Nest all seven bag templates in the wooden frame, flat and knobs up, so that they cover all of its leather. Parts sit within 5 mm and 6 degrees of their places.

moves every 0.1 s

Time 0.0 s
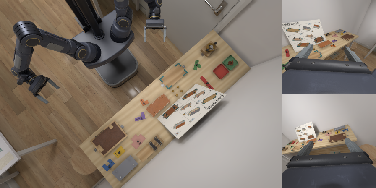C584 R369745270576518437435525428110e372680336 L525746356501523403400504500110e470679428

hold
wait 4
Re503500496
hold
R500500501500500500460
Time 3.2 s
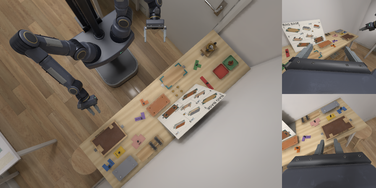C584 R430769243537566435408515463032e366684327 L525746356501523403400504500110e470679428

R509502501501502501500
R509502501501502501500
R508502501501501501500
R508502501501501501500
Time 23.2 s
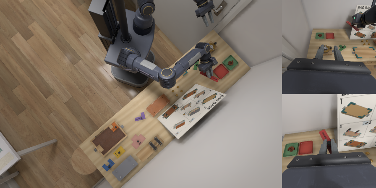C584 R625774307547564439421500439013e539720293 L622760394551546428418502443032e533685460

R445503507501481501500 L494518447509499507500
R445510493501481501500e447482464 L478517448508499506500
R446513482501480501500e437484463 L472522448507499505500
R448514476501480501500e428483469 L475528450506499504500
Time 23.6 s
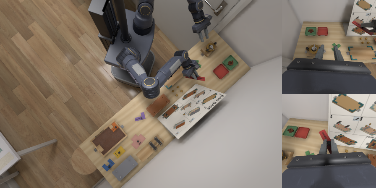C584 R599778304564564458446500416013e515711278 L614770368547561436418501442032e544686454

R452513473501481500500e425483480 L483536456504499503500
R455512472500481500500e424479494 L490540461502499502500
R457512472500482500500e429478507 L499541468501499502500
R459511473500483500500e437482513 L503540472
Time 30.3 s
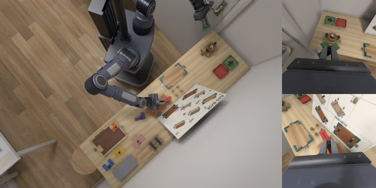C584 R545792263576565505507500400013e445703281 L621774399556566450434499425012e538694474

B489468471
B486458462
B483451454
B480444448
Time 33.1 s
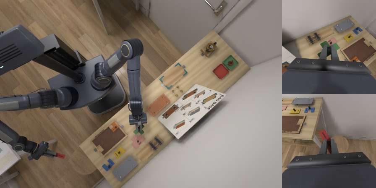C584 R351793168559564451437500423013e291703250 L501774214507566425400500490012e492694325

hold
hold
hold
hold
hold
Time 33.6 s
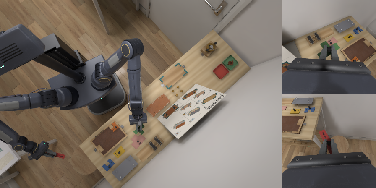C584 R352793168559564451437500423013e291703250 L501774214507566425400500490012e492694325

R509500502
R520501503500499500500
R534502504500495500500
R546503505500490500500
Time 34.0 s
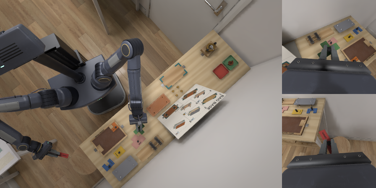C584 R360793169561564453439500421013e292704246 L501773215507566425400500490012e492694325

R554504506500486500500
R559504507500483500500
R560504507500480501500
R561504507500478501500
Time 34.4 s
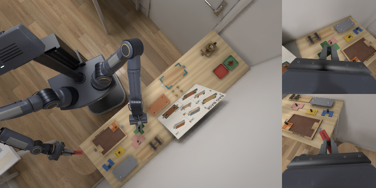C584 R385796172570565470461500408013e299707228 L501773214507566425400500490012e492694325

R561503507500478500500
R560503508500478500500e532513457
R560504508500477500500
R558504507500478499500
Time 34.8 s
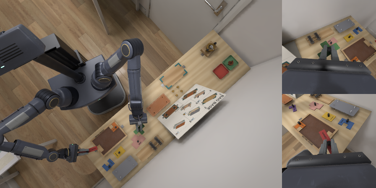C584 R412798174576565496494500400013e314712209 L501774214507566425400500490012e492694325

R558505507500480499500
R557506507500482499500
R551508507499485499500
R545511506499487499500
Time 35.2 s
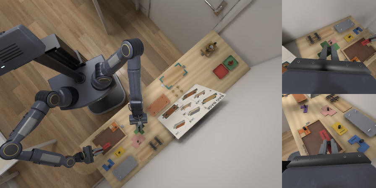C584 R436801177575564517522500402013e333720195 L501774214507566425400500490012e492694325

R530516504500492500500
R516520502500496500500
R506518501
R501512501
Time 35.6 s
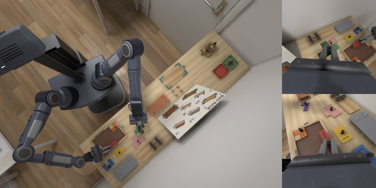C584 R446808178573564523530500405013e342728189 L501774214507566425400500490012e492694325

R499506501
hold
hold
hold
R497499499
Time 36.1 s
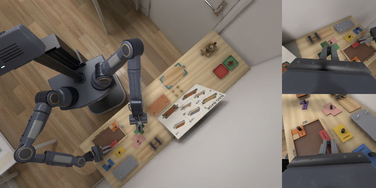C584 R446811178573564523530500405013e342729189 L501774214507566425400500490012e492694325

R495500497
hold
hold
hold
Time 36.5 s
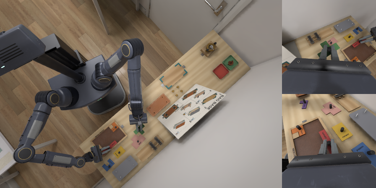C584 R445811177573564523530500404013e342729189 L501774214507566425400500490012e492694325

R499501501500501500500
R499503501
R499503500
R499503500
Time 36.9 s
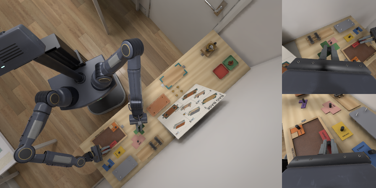C584 R444812177573564522529500404013e342730189 L501774214507566425400500490012e492694325

R499503500
R499503500
hold
hold
R500500501500500500510
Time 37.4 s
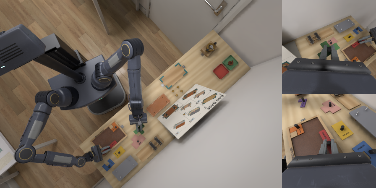C584 R444814177574564522529500404013e342731188 L501774215507566425400500490012e492694325

R500500501500500500509
hold
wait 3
R499499500
hold
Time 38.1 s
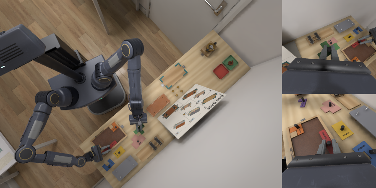C584 R444814177573564522529500404022e342731188 L501774214507566425400500490012e492694325

hold
hold
R496489500e494496502 L497495496
R491479499500502500500 L494492489
R479475496500507500500 L488494478e500497478
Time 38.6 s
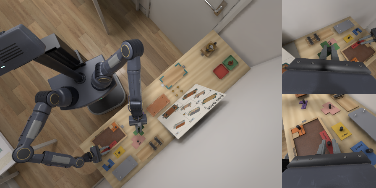C584 R443811176574564522528500404022e339728189 L500773213507566425400500490012e491693323

R468475493500512500500 L482497469e503499469
R458477490500517501500 L471498469e500498467
R451482488500522501500 L460499476499501500500e495495470
R447487488500525501500 L450499483e494496473
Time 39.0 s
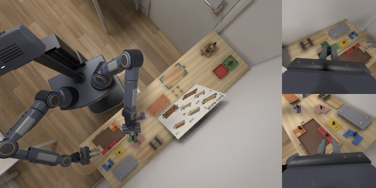C584 R425800172576565502502500400022e324716200 L488772199507566425400500491012e491692310

R445491488500527501500 L444500488e495499474
R446493487500528501500 L445507492500500500500e501504471
R445494487500529501500 L448521495500501500500
R447494488500528501500 L459534497500501500500
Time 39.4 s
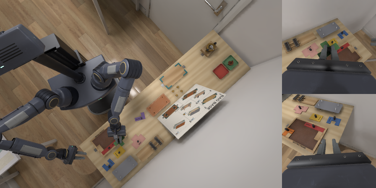C584 R401797166569566471461500408022e310707215 L465776195506566425400501492012e492694297

R444494487501529501500 L469546497
R443494487501528500500 L480550499500501501500
R441494487500528500500 L490549500
R444494488499524501500 L496542501
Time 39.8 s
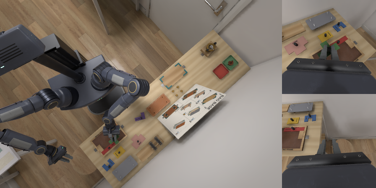C584 R376794160550567445426501433022e303702230 L455797194505566425400500493012e501711277

R451495490500519501500 L499535501
R461496492500514500500 L499527501
R472496495500509500500 L500520501
R484498498500505500500 L500511502
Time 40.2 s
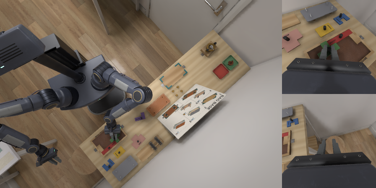C584 R358793156536567435413500451022e301699238 L454810194505566425400500493012e505724270

R494499499 L501504502
R499499500
hold
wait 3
R500499502
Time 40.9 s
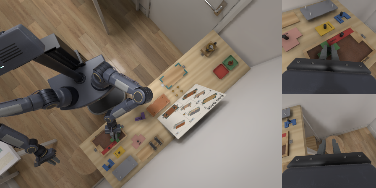C584 R357793155535567435412500453022e300699238 L454811194505566425400500493012e505725269

hold
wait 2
L500501500
L501503500
L501503501
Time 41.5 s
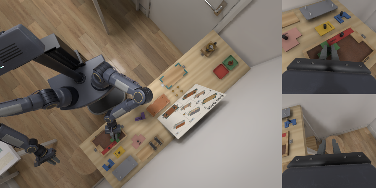C584 R357793155535567435412500453022e300699239 L455812194505566425400500493012e506726269

L501503501
L500503500
L500503499
hold
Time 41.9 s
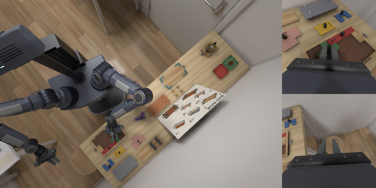C584 R357793155535567435412500453022e300699239 L455814193505566425400500493012e506728268

hold
hold
L500500501500500500510
L500500501500500500509
hold
